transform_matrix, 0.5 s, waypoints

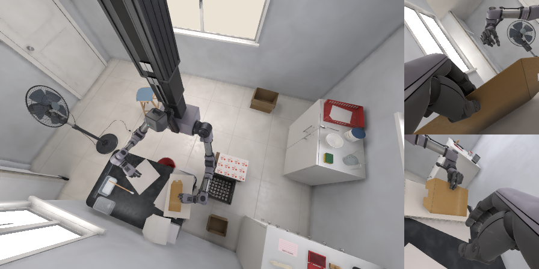R 500 -244 987, 11 28 -95, 36 88 31, 30, tips 15 24 125, 23 70 125, 5 70 125, -11 40 66, -27 38 60. L 556 146 863, 17 -75 -64, -13 63 -77, 0, tips 15 -39 123, 21 -51 125, 5 -50 125, -12 -43 56, -28 -40 51. Base. Camera 489 416 2296, -35 -17 -92, -32 95 -6
right matrix: -0.926 0.360 0.114 0.500 0.378 0.881 0.285 -0.244 0.002 0.306 -0.952 0.987; gripper: 0.030; thumb: 0.015 0.024 0.125; index: 0.023 0.070 0.125; middle: 0.005 0.070 0.125; ring: -0.011 0.040 0.066; little: -0.027 0.038 0.060
left matrix: -0.977 -0.132 0.165 0.556 -0.211 0.626 -0.751 0.146 -0.005 -0.769 -0.639 0.863; gripper: 0.000; thumb: 0.015 -0.039 0.123; index: 0.021 -0.051 0.125; middle: 0.005 -0.050 0.125; ring: -0.012 -0.043 0.056; little: -0.028 -0.040 0.051
base: 0.000 0.000 0.000

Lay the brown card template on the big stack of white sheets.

right matrix: -0.926 0.360 0.114 0.500 0.378 0.881 0.284 -0.244 0.002 0.306 -0.952 0.987; gripper: 0.031; index: 0.022 0.070 0.125; ring: -0.011 0.040 0.067
left matrix: -0.978 -0.142 0.155 0.551 -0.211 0.654 -0.727 0.168 0.002 -0.743 -0.669 0.825; thumb: 0.016 -0.051 0.119; index: 0.020 -0.045 0.122; middle: 0.005 -0.043 0.121; ring: -0.011 -0.041 0.056
